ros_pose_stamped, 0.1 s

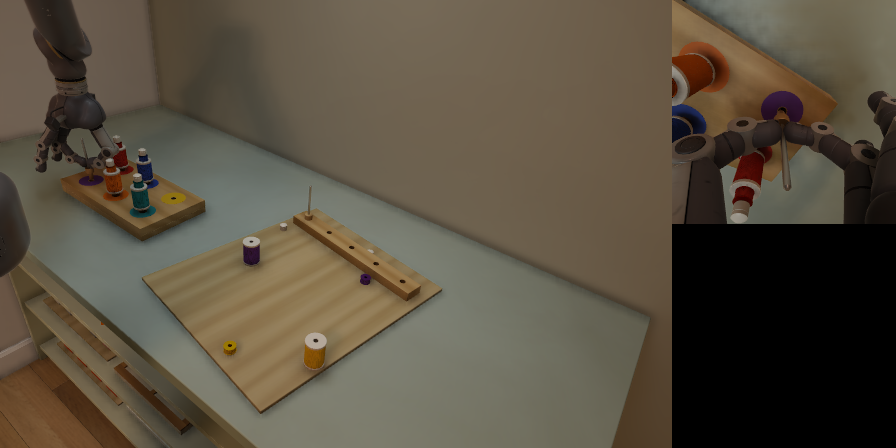R 568 443 75, 0 2 -100, -37 93 2, 0, tips 0 -14 157, 30 94 176, 0 9 159, -30 96 176. Base. Camera -55 -521 606, 76 37 -53, 49 -87 8
pose: {position: {x: 0.5682, y: 0.4434, z: 0.0745}, orientation: {x: -0.186, y: 0.982, z: 0.012, w: 0.001}}
gripper: {position: 0.0003}
thumb: {thumb_x: 0.0000, thumb_y: -0.0142, thumb_z: 0.1574}
index: {index_x: 0.0303, index_y: 0.0942, index_z: 0.1759}
middle: {middle_x: 0.0000, middle_y: 0.0094, middle_z: 0.1595}
ring: {ring_x: -0.0303, ring_y: 0.0961, ring_z: 0.1760}
base: {forward: 0.0000, left: 0.0000, turn_left: 0.000}

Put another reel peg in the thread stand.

pose: {position: {x: 0.5678, y: 0.4434, z: 0.0695}, orientation: {x: -0.186, y: 0.982, z: 0.027, w: 0.003}}
gripper: {position: 0.0000}
thumb: {thumb_x: 0.0000, thumb_y: -0.0097, thumb_z: 0.1546}
index: {index_x: 0.0303, index_y: 0.0943, index_z: 0.1759}
middle: {middle_x: 0.0000, middle_y: 0.0024, middle_z: 0.1558}
ring: {ring_x: -0.0303, ring_y: 0.0957, ring_z: 0.1762}
base: {forward: -0.0001, left: 0.0000, turn_left: 0.000}
